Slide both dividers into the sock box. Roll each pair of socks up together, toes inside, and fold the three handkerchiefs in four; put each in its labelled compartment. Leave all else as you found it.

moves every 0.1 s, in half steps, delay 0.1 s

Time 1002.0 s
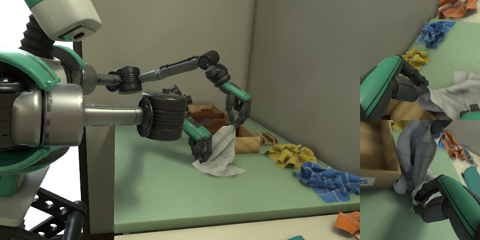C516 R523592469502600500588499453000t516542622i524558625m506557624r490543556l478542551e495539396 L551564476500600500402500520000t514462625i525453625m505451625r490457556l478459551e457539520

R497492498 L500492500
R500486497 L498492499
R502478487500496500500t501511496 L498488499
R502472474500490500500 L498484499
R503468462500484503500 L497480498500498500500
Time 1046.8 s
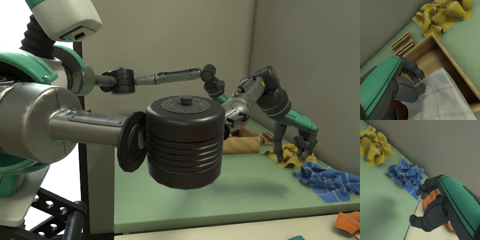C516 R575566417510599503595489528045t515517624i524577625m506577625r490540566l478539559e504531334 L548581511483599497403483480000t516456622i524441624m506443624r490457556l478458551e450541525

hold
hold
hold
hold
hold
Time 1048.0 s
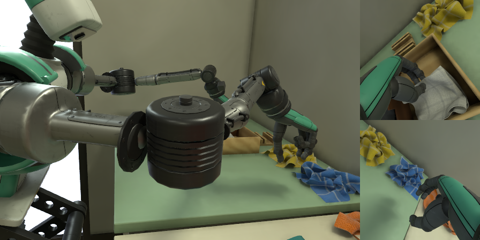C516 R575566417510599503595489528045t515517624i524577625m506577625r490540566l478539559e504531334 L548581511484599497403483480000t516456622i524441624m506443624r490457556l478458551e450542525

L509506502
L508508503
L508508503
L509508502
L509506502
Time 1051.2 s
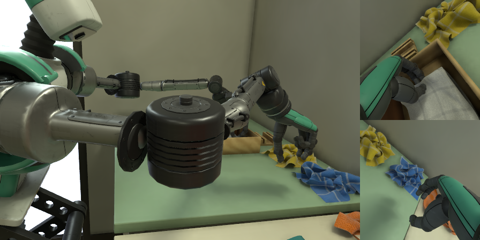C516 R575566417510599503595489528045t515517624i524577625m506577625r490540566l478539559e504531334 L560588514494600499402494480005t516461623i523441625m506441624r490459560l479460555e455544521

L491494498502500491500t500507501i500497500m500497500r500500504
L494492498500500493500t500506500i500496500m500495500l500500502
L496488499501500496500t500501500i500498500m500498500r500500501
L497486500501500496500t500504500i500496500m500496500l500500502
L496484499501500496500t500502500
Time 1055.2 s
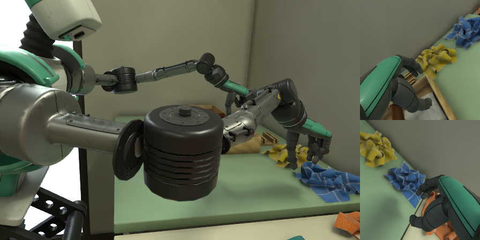C516 R584569415515599508589483543045t515517624i524577625m506577625r490540566l478539559e504534333 L559562490516599500401516496059t515490624i524416625m507416625r490460566l479461559e453540523

R520508497504488495500 L537496460501512488500t500505500i500495500m500495500
R520506497504488495500 L537498460501512488500t500502500i500498500m500498500
R519510494502488497500 L537498460501512488500t500505500i500495500m500495500
R521508495504486495500 L538500459500512490500t500503500i500498500m500498500
R520514500504488495500 L537508460500512490500t500504500i500496500m500496500
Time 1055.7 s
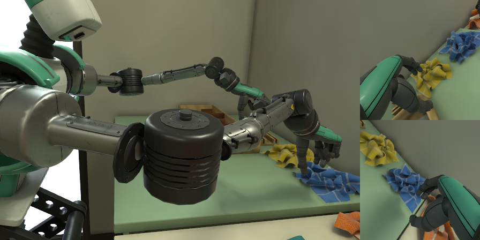C516 R589571414517598511583479552045t515517624i524577625m506577625r490540566l478539559e504535333 L569562480525597498403525506069t515495624i524411625m507411625r490460566l479461559e459541518

R519516501502488497500 L537518460497510490500
R518518506502488497500 L536526462497510490500t500503500i500497500m500497500
R518516506502488497500 L536526462497508490500t500503500i500498500m500498500
R518518506502488497500 L534524461500508490500i500498500
R519516504502488497500 L534524461497508490500t500502500i500498500m500498500
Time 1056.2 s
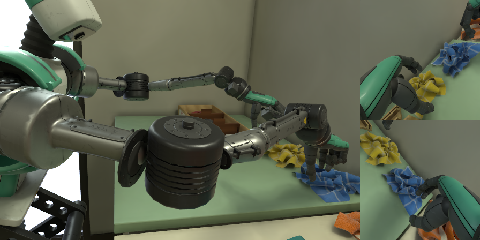C516 R594575415519597515576476561045t515517624i524577625m506577625r490540566l478539559e504539336 L579567470532595495406532515079t515500624i524406625m507406625r490460566l479461559e466544511

R519516504504488498500 L536524462497510490500
R519516504504488498500 L536526462497510490500t500502500i500498500m500498500
R518518506502488497500 L536526462500510490500
R519516504502488497500 L534526461499508492500t500502500i500498500m500498500
R519518504502488497500 L534524461499508492500
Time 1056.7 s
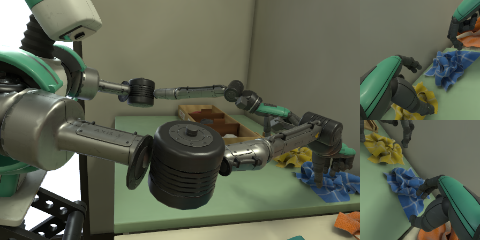C516 R599580416519596520568473568045t515517624i524577625m506577625r490540566l478539559e505542342 L589573460538592490411539522085t515503624i524403625m507404625r490460566l479461559e471548502

R519518504502488497500 L534524461497508490500t500502500i500498500m500497500e523504459
R519516504502488497500 L536524462498510489500
R516516505502490497500 L535522466497508490500
R509510504502494497500 L521516478499504494500
L509506492
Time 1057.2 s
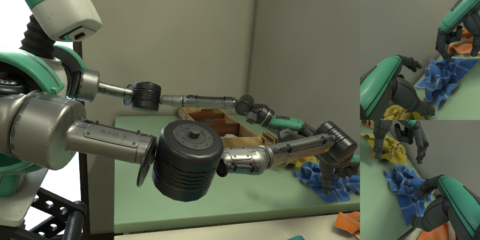C516 R604584418519595524560470574045t515517624i524577625m506577625r490540566l478539559e506545352 L598579450544589485416546528090t515506624i524401625m507400625r490460566l479461559e477549491

L500498500501500498500
R498498499500500500500
hold
hold
hold
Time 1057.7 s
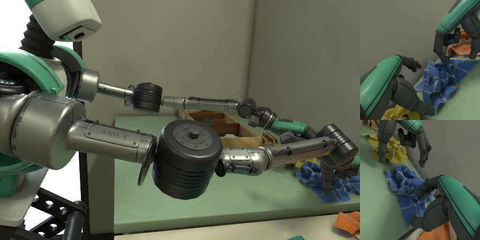C516 R604585418519595524559469574045t515517624i524577625m506577625r490540566l478539559e506545353 L599580449545588485416547528090t515506624i524401625m507400625r490460566l479461559e477549490

R500502500 L504502498
R502506501 L512508497
R502508501 L516510495
R500508503 L517510497
R500506503 L515510496
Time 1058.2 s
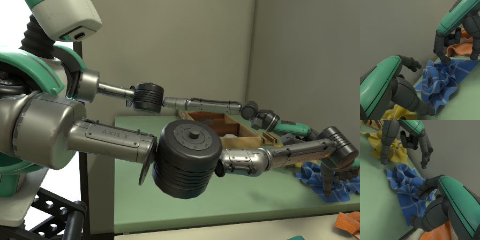C516 R604586418519595524559469574045t515517624i524577625m506577625r490540566l478539559e506545354 L601582449544588485416547528090t515506624i524401625m507400625r490460566l479461559e479549486

R500506503 L514510498
R502506501 L511510498
R500508500 L508510499
R500508500 L508512496500502500500
R498508499 L507512498
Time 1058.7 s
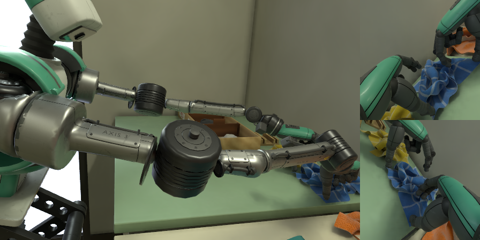C516 R605588418519595524559469574045t515517624i524577625m506577625r490540566l478539559e506546356 L604585448544588485416547528090t515506624i524401625m507400625r490460566l479461559e481548480

hold
hold
Rt500499501
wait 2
R500502500 L500500500
Rt500498500 L500502500
R500504500 L500504500
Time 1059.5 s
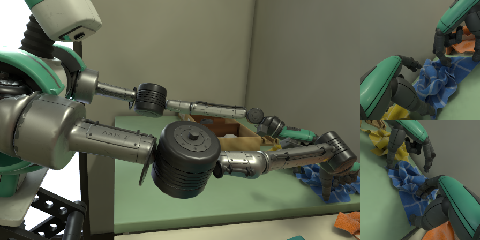C516 R605589418519595524559469574044t515518625i524577625m506577625r490540566l478539559e506546356 L605586448544588485416547529090t515506624i524401625m507400625r490460566l479461559e482548476

L500504500
L500504500
Rt500497500 L500504500
L500506500
L500506500
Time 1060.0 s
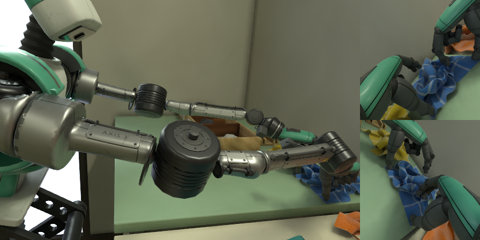C516 R605589418519595524559469574044t515518624i524577625m506577625r490540566l478539559e506546356 L605587448544588485417547529090t515506624i524401625m507400625r490460566l479461559e481549476

hold
Lt501500500
Rt500496500
hold
Rt500496501
L500506500t501499500m499501500
R494504501 L493506502t501495501i500503500m499503500r500500499
R487506500 L484506505500500500500t501490502i500505501m500506501r500500497l500500497
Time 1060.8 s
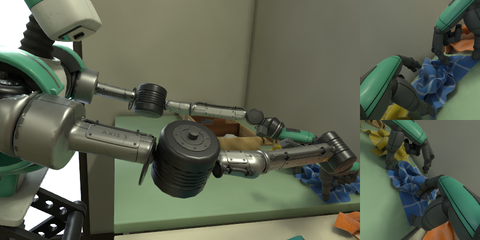C516 R604589418519595524559469574045t515517625i524577625m506577625r490540566l478539559e506546356 L605587448544589485416546529089t515505624i524401625m506401625r490460566l479461559e482548475

R481506499 L477506508500500503500t501486501i499507501m500507500
R478506499499500502500 L475506507t500493500i500504500m500504500r500500497
R478504499t502495500 L475504507500500503500t500494500i500504500m500504500r500500497l501499498
R480504500 L475502507500500503500t500509498i500497499m500497500r500500502l500501502
R480504500 L475502507500500503500t500510499m500497500r500500502l500501504
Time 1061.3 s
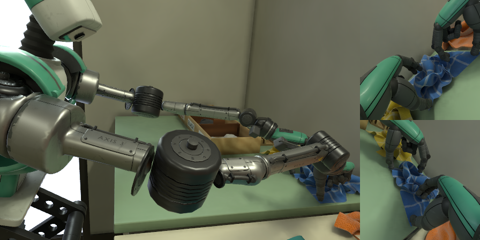C516 R600589418519595523560470575045t514517625i524577625m506577625r490540566l478539559e505548349 L599588450542589486415545529068t515491626i524409626m506409625r490460562l479460556e478552486

R480504500t502496500 L475504507500500503500i500498500m500498500
R480506500499500502500 L476508509t500506499r500500502
R479506502 L476510509502500504500t500504499i500502500m500502500
R480504500 L476510509t500499500l500500499
R480504500t501497500 L477508508501500506500t500493500i500505500m500505500r500499498l500499498
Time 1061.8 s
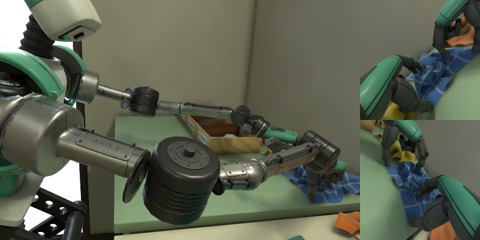C516 R595589418519596523560471575046t515516624i524577625m506577625r490540566l478539559e504549343 L593588451541590487414543529074t515496625i523407626m506407625r490460566l479461560e474553493

R480506500499500502500 L477506508t501488500i500508501m500508500r500500497l501500497
R480506500 L475504507500500503500t500493499i500507500r500500497l501499497
R480504500t501497501 L474502508500500503500i500505500m500505500r500500497
R480504500 L475502507i500503499m500503499l500500498
R479504502 L477502508500500503500t500503500i500500499m500501500r500500499l501500500
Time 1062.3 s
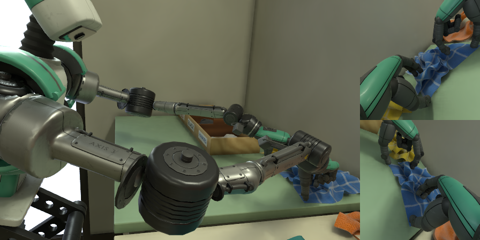C516 R591589418518596522560472575045t515516624i524577625m506577625r490540566l478539559e503549338 L587590453538592487413540529054t515484624i523416626m506415625r490460562l479460556e471555499

R480504500499500502500 L477502508500500503500t500505500i500499500r500500502l500500502
R480504500 L477502508502500504500t500510500i500495500m500495500r500500504l500500502
R480506500 L477504508t500506500i500499500m500499500
R480506500 L475504507502500504500t500508500i500498500m500498500l500500502
R480504500 L475506507i500501500r500500501
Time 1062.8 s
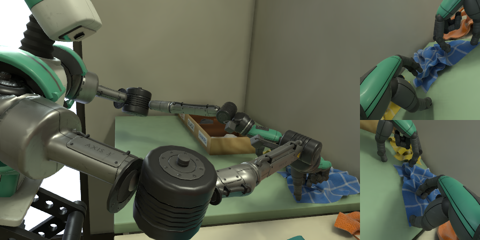C516 R586589418518596521560472575045t515516625i524577625m506577625r490540566l478539559e502549334 L581590455536592488412538529060t515488624i523414625m506414625r490460565l479460557e467556504

R480506500499500502500 L477506508500500503500t500508500
R480506500t501497500 L476508509500500503500m500501500
R479506502 L474508508501500506500t499507500
R479504502 L474508508t499503500i500502500m500502500l500501501
R480504500 L477508508m500502500
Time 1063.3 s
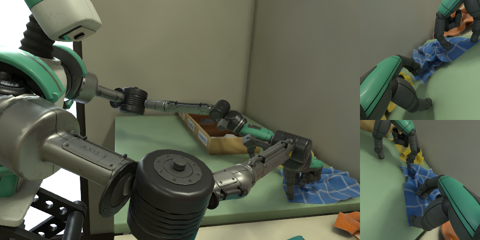C516 R581589418517596521560473575045t515516624i524577625m506577625r490540566l478539559e501549330 L575590457534594489411535529061t515490624i523414625m506414625r490460566l479460559e463557509

R480506500499500502500 L477508508500502503500t500501500i500502500m500502500
R480506500 L476506509502500504500t500502500m500502500
R480504500 L476506509502500504500t500501500i500502500m500502500
R480504500 L475506507t500497500i500502500l500500499
R480506500 L475506507500500503500t500501500i500502500m500502500
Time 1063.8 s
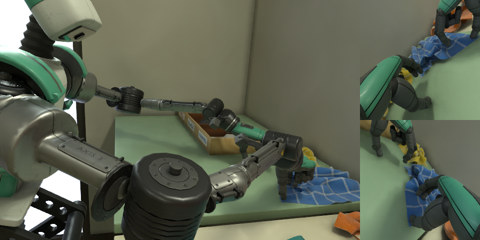C516 R577589418517597520560474575045t515516624i524577625m506577625r490540566l478539559e499549327 L569590459532594490411533530055t515487624i523417625m506417625r490460566l479461560e459557513

R480506500499500502500 L474506508502500504500
R478504499 L476504509t500503501i500502500m500502500l501500500
R480504500 L477504508500500503500
R480504500500500503500 L477506508499500504500t500502501i500502500m500502500
R480504500 L475506507
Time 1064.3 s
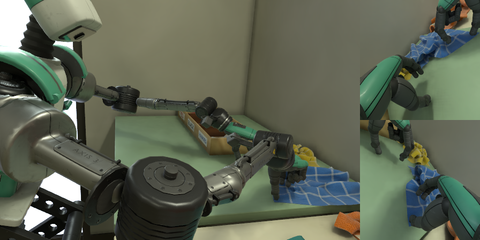C516 R572589418516597519561475575045t515517624i524577625m506577625r490540566l478539559e498549324 L562590461530595490410531530049t515483624i523420625m506419625r490460566l479461559e455557517

R480504500499500502500 L474506508502500504500t500502500i500502500m500503500
R480504500 L476506509502500504500m500502500
R480504500 L477506508t499504500
hold
L493504502t499506500
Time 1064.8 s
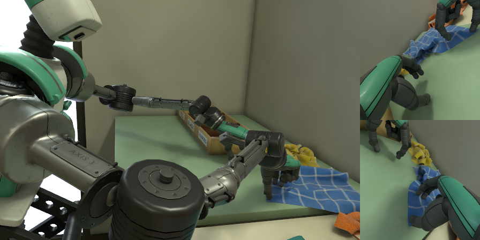C516 R568589418516597519561476576045t515516624i524577625m506577625r490540566l478539559e497549322 L556591462527596491409529530044t515481624i523422625m506422625r491460566l479461559e451556520

hold
Lt499506500
Lt499506500
hold
Lt500506501
L511500498t500509501i500498500m500497500
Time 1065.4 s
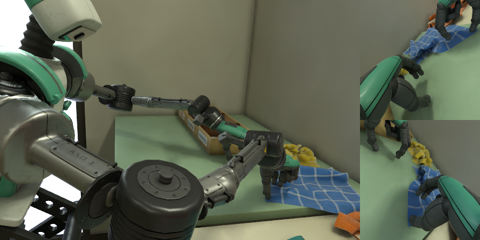C516 R567589418516597519561476576045t515516624i524577625m506577625r490540566l478539559e497549322 L556591463527596491409529530046t515483624i523422625m506422625r491460566l479461559e450556520

L526490495500498497500t500510501
L540482493499496494500t499512500i500496500m500495500
L547476490499496492500t499505500
R497504500t501498500 L547472490499496492500t500501500i500495500m500495500
L546472489499496492500t500498500
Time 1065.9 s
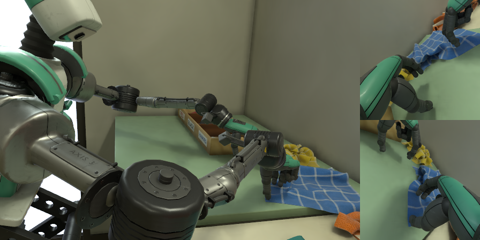C516 R567589418515597519561476576046t515516624i524577625m506577625r490540566l478539559e497549322 L564587461530595491409532528063t514495625i523418625m506417625r491460566l479461559e455556517

L546478489498494493500t500499500i500496500m500496500
L546490489498496493500
L546496489498496493500t500501500i500497500m500497500
L546498489499498492500
L547498487499498492500t500503500i500497500m500497500
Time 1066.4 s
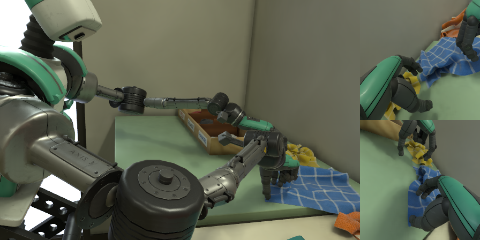C516 R567589418516597519561476576046t515516624i524577625m506577625r490540566l478539559e497549322 L576584458536593490410537524067t515494625i523412625m506412625r491460566l479461559e462556510

L547500487499498492500m500498500
L547500487498496493500t500503500i500497500m500497500
L546500489498496493500e528492466
L534498491499498494500m500499500
L518500496
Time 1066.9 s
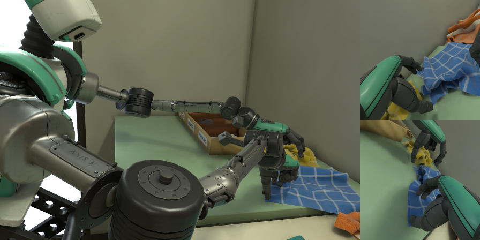C516 R567589418515597519561476576046t515516624i524577625m506577625r490540566l478539559e497549322 L588584455541591490412543522074t515498625i523409625m506408625r491460566l479461559e469556501

Rt501499501
L500500500
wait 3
Rt500498500
L502502501
hold
hold
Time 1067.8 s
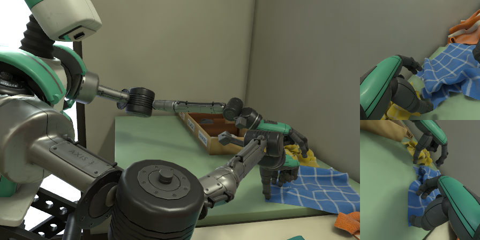C516 R567589418515597519561476576045t515517625i524577625m506577625r490540566l478539559e497549322 L589584455542590490413543522075t515498625i523408625m506408625r491460566l479461559e470555500

hold
L506502495
L513504492
Rt501498499 L517506490498498499500
L516506492
L510510493
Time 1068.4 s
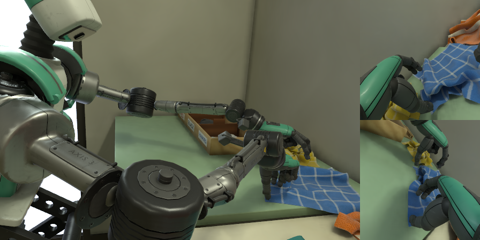C516 R567589418515597519561476576045t515516624i524577625m506577625r490540566l478539559e497549322 L591585454542590490412543521075t515498625i523408625m506408625r491460566l479461559e472555497

L508510496501500498500
L505512496
Rt501499501 L504512498
L501508498
L500504500
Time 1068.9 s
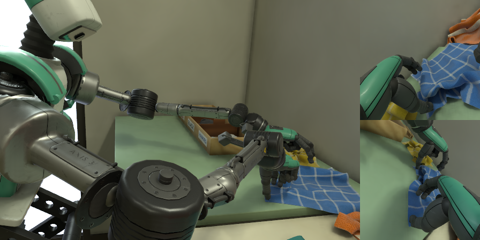C516 R567590418515597519561476576046t515516624i524577625m506577625r490540566l478539559e497549322 L593587453543590490413544521075t515498625i523408625m506408625r491460566l479461559e473556494

hold
R500504500
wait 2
Rt500499501 L500502500
L500506500
hold
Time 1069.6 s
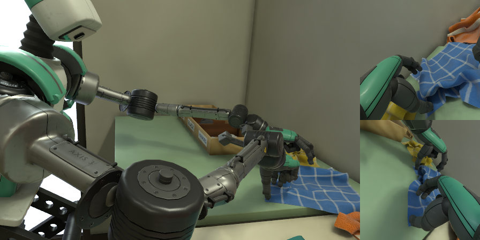C516 R567589418515597519561476576045t515516625i524577625m506577625r490540566l478539559e497549322 L593588453543590490413544521074t515498625i523408625m506408625r491460566l479461559e473556494

L500508500
Lt501501500
hold
Rt500498500 L503508500
Lt501502499
hold
Rt500498499
hold
Lt502502500
L500506500
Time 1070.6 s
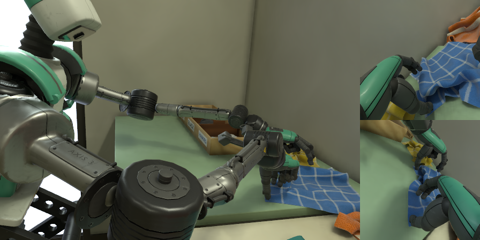C516 R567590418515597519561476576045t515516624i524577625m506577625r490540566l478539559e497549322 L593588453543590490413544521074t514498624i523408625m506408625r491460566l479461559e473556494

L493506502500500500500
L484506505t502502501
Rt501499501 L478506506500502500500
L477506508t501504500
L477508508t500505500
